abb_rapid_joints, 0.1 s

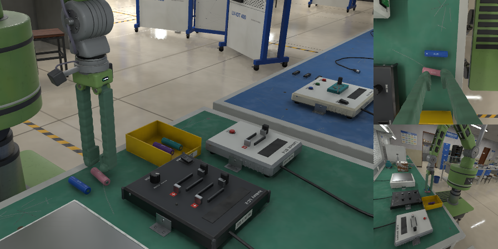R joints 88 48 116 0 15 -97, 91 -479 49, 0 0 -100, -16 99 0, 25. Torso joints 94. Camera -384 -1121 519, 70 57 -44, 64 -77 3
MoveAbsJ [87.6,48.1,116.3,0.2,15.4,-96.8], vmax, fine, tool0;
g_MoveTo 25.3;
Set_torso [94.3];

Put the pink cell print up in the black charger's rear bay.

MoveAbsJ [87.6,48.0,116.7,0.0,15.1,-80.1], vmax, fine, tool0;
